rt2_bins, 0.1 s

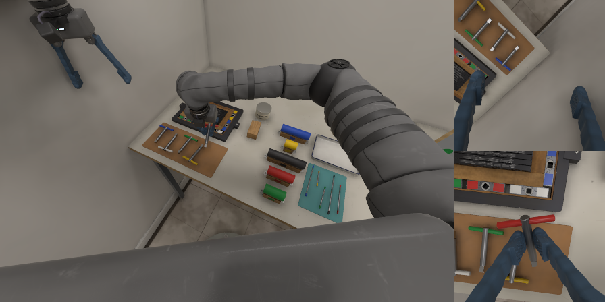R 536 18 95, 23 -7 -97, -30 -95 0, 12. L 577 305 319, 0 0 -100, -6 100 0, 124. Camera 90 -8 614, 55 -6 -83, -12 -99 0

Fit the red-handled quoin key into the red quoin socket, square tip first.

0 138 131 134 124 107 142 236 128 128 128 128 128 128 0
